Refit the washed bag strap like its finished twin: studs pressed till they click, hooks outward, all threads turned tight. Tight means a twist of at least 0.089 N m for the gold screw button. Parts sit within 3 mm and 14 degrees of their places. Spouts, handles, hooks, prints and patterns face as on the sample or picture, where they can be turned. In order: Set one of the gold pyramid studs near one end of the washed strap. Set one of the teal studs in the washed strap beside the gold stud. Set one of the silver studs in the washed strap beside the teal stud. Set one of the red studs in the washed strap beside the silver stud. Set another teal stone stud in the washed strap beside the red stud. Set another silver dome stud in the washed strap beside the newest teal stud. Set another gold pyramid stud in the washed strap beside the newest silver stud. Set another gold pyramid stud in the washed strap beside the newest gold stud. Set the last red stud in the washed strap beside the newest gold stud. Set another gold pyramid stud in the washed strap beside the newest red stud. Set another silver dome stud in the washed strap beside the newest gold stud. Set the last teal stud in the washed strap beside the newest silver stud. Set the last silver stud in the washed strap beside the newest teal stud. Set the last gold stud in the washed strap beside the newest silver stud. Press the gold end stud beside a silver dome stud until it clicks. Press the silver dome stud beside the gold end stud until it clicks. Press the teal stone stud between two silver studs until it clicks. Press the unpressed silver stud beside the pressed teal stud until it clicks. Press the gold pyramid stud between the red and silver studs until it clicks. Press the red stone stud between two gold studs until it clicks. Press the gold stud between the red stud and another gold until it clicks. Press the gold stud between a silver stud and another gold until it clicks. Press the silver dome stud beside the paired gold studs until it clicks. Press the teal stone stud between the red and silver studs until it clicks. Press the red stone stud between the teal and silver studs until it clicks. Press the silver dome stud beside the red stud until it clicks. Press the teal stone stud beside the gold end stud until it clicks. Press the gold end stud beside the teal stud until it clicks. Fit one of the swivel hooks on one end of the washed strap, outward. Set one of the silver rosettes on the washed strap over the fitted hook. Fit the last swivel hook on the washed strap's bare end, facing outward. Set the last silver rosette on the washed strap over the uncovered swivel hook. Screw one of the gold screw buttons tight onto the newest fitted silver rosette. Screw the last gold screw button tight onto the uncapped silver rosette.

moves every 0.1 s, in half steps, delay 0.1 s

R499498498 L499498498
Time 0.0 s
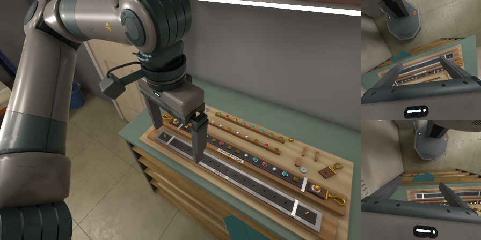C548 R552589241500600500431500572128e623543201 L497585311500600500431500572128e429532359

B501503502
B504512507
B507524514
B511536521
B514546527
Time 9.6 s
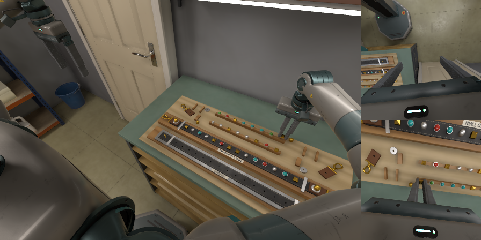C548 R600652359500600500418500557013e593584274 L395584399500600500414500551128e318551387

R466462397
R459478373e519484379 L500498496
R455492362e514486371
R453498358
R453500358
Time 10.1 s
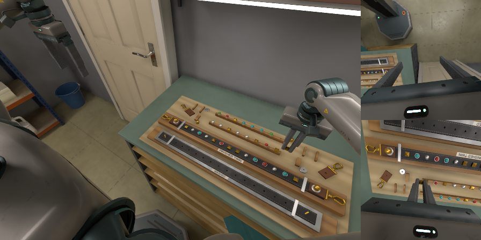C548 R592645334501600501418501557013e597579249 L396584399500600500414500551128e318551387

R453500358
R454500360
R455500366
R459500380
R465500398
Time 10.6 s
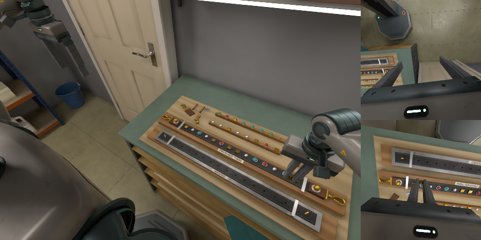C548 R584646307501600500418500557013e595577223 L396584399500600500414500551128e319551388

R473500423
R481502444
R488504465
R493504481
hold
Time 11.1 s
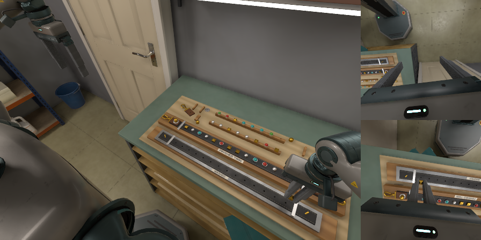C548 R580646296500600500418500557013e592575212 L396584399500600500414500551128e319551388

hold
R499500498
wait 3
R499512498
R499524498
R499532498
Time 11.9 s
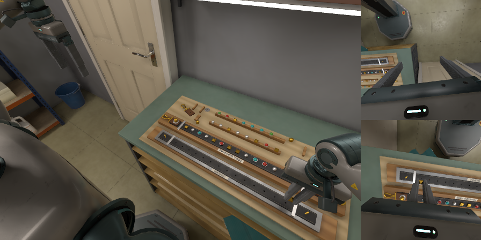C548 R580647296500600500418500557013e592575212 L396584399500600500414500551128e319551388

R497530499
R499522498
R499516498
R499514498
R497514499
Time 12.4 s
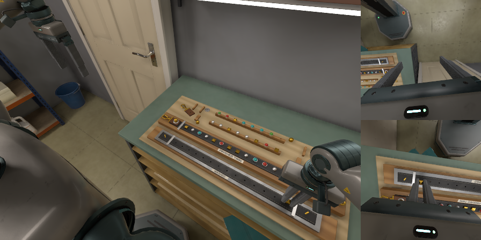C548 R580653296500600500418500557013e592576212 L396584399500600500414500551128e319551388

R499514498
R499512498
hold
hold
hold
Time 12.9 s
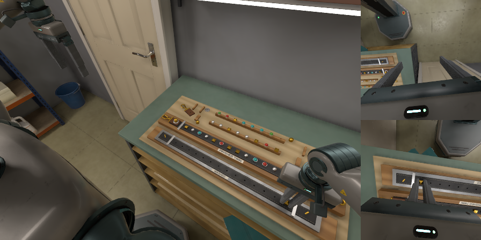C548 R580655296500600500418500557013e592577212 L396584399500600500414500551128e319551388

R499500498500500500510
R499500498500500500508
hold
hold
R499490498
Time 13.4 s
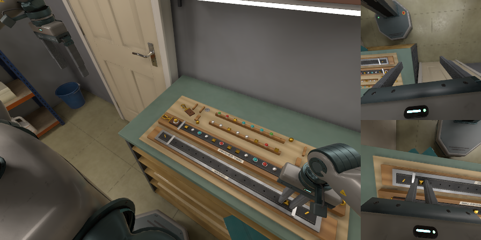C548 R580656296500600500418500557021e592577212 L396584399500600500414500551128e319551388

R499476498
R499464514502500499504
R501456541
R501462576e523506577
R504476609e528514614
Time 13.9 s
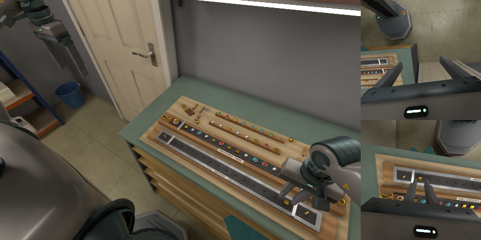C548 R580650301500600501418500557025e593577217 L396584398500600500414500551128e319551388

R506488631e527516640
R506494643
R505496646500500500500
R505496646
R505498646
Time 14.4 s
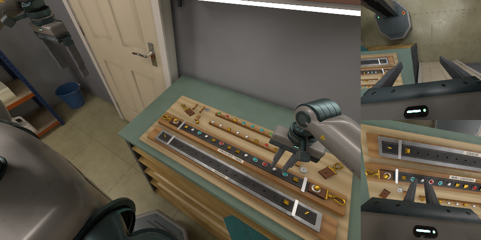C548 R581648326500600500418500557025e597580239 L396584399500600500414500551128e319551388

R505498646
R505498646
R507498640
R505500630
R505504614
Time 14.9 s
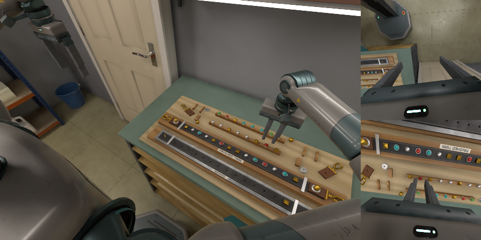C548 R582648356499600499418500557025e595582269 L396584399500600500414500551128e319551388

R506510587
R505516560
R504518535
R502516515
R500510504
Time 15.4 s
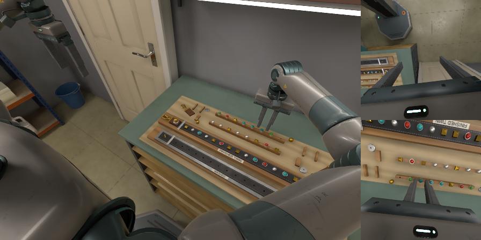C548 R583651371500600500418500557025e590584286 L395584399500600500414500551128e319551387

hold
hold
hold
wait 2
R501512497
R501524497e498506504
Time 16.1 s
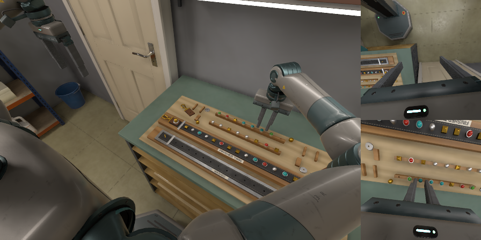C548 R583652372500600500418500557025e589585286 L395584399500600500414500551128e319551387

R501530497
R501526497
R501516497
R501510497
R499506498
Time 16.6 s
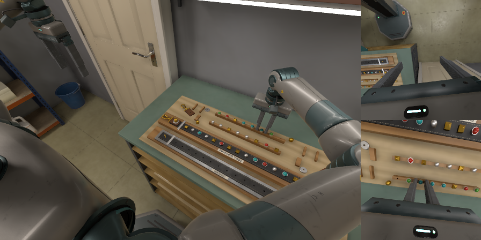C548 R583657372500600500418500557025e589586286 L395584399500600500414500551128e319551387

R499502498
hold
R501498497500500500475
hold
hold
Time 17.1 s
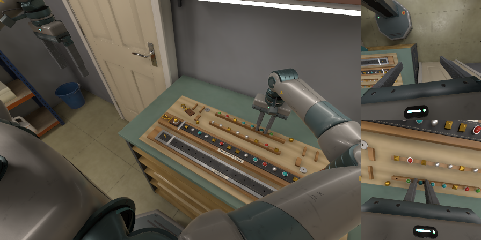C548 R583658372500600500418500557015e589586286 L395584399500600500414500551128e319551387

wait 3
R499490498
R498480497
R499462494
R499450487
R494442462
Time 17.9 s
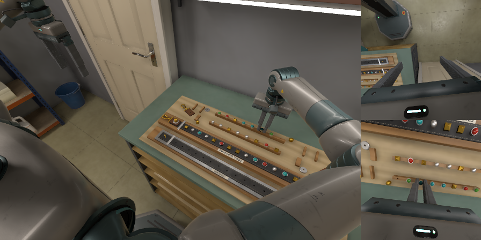C548 R583655371500600500418500557014e590584286 L395584399500600500414500551128e319551387

R491444433
R486458402
R483476382
R482490371
R479498368
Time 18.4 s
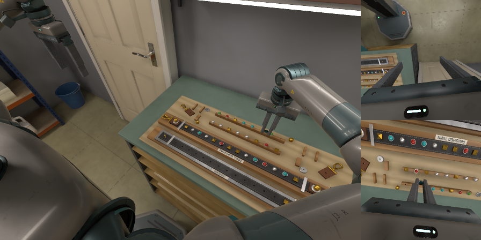C548 R581646358501600501418500557014e594581273 L395584399500600500414500551128e319551387

R478500366
R478500366
R478500366
R478500366
R477500367
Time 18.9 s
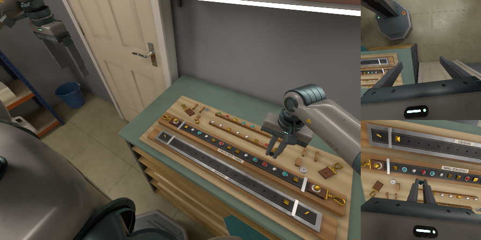C548 R577646329501600501418500557014e597580243 L396584399500600500414500551128e319551388

R478498373
R481500386
R484500403
R488500426
R491502445
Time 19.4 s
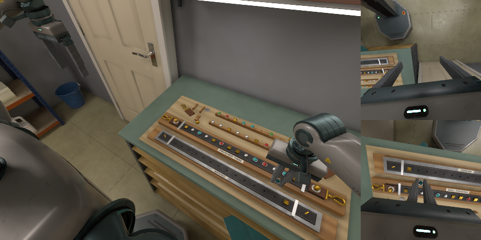C548 R574646307500600501418500557014e595578225 L396584399500600500414500551128e319551388

R494504466
hold
R499502494
hold
hold
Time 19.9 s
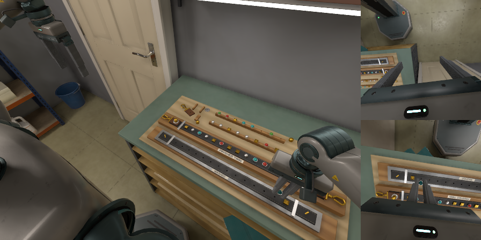C548 R573647300500600500418500557014e594577218 L396584399500600500414500551128e319551388

hold
hold
R497512499
R496526498
R496532498
R498530497e501502502
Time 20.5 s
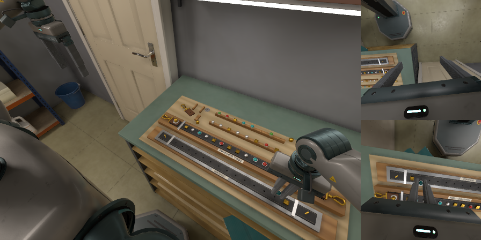C548 R572650300500600500418500557014e594578218 L396584399500600500414500551128e319551388

R499522498
R499516498
R499514498
R499514498
R499514498
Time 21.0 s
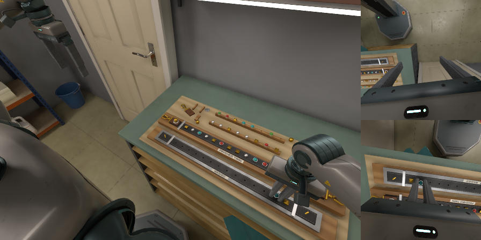C548 R572654300500600500418500557014e594578218 L396584399500600500414500551128e319551388

R499512498
hold
hold
hold
hold
R499500498500500500510
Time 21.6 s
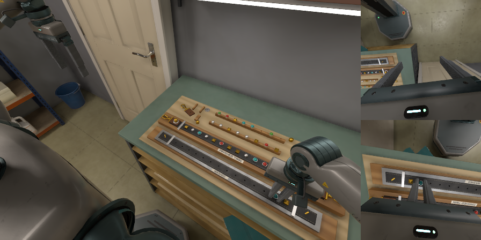C548 R572656300500600500418500557014e594578219 L396584399500600500414500551128e319551388

R499500498500500500508
R499498498
R499484498
R499468503
R496458525
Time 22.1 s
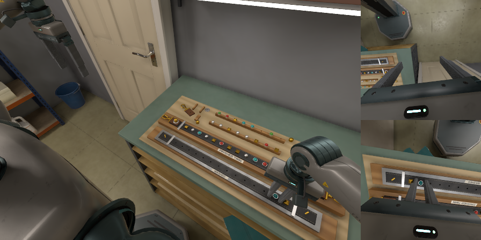C548 R572655300500600500418500557022e594578219 L396584399500600500414500551128e319551388

R493456555
R488468593500500500503
R487480622
R482492639e516516651
R482496646
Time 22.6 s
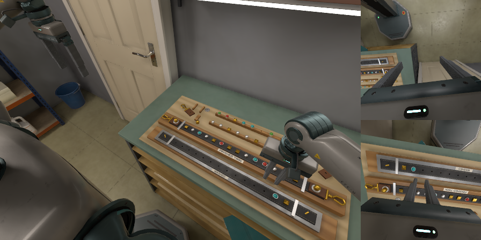C548 R571649319500600500418500557025e597580238 L396584399500600500414500551128e319551388

R482496646
R481498644
R482498641
R483498636
R486502620
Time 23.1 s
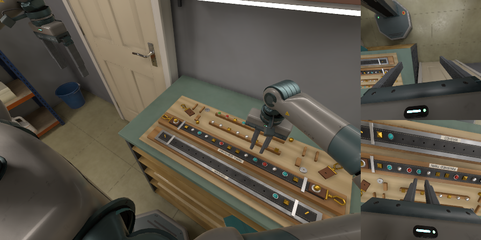C548 R567648348500600499418500557025e595583268 L396584399500600500414500551128e319551388

R489508602
R492514572
R495518547
R497518523
hold
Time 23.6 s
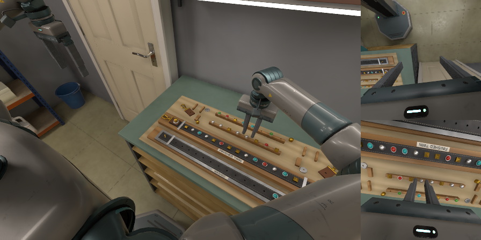C548 R565651363500600499418500557025e591584281 L395584399500600500414500551128e319551388

R500506500
hold
hold
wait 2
R501512497
R501524497
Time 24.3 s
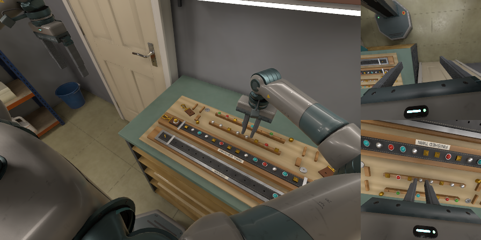C548 R565652364500600500418500557025e591585282 L395584399500600500414500551128e319551387

R502530496
R502526499
R501518497
R499512498
hold
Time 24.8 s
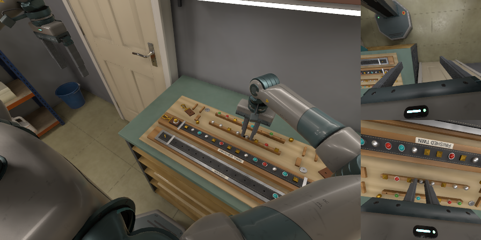C548 R565657364500600500418500557025e590588282 L395584399500600500414500551128e319551387

hold
hold
R501498497500500500475
hold
hold
